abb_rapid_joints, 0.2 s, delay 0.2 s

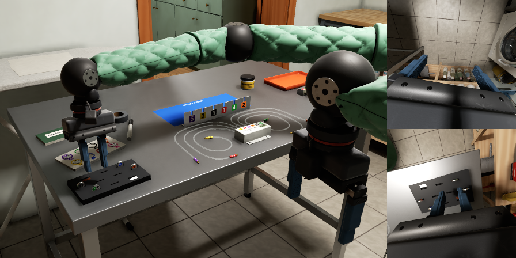R joints 91 38 -91 59 101 -86 101, 1010 -357 67, -1 20 -98, 98 17 3, 30. L joints 94 38 -83 106 -85 98 -111, 745 96 167, 0 0 -100, 0 100 0, 110. Torso joints 523. Camera 1123 461 546, -37 -82 -44, -91 41 0
T_ROB_R: MoveAbsJ [90.9,37.6,-90.5,58.8,101.2,-86.2,100.6], vmax, fine, tool0;
T_ROB_R: g_MoveTo 30.2;
T_ROB_L: MoveAbsJ [94.0,37.6,-82.9,105.8,-84.8,98.2,-111.2], vmax, fine, tool0;
T_ROB_L: g_MoveTo 110.0;
Set_torso [523.0];

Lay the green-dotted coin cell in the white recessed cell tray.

T_ROB_R: MoveAbsJ [93.0,33.2,-96.7,59.4,94.8,-86.3,103.5], vmax, fine, tool0;
T_ROB_L: MoveAbsJ [94.1,37.6,-82.8,105.8,-84.7,98.3,-111.2], vmax, fine, tool0;
Set_torso [521.2];
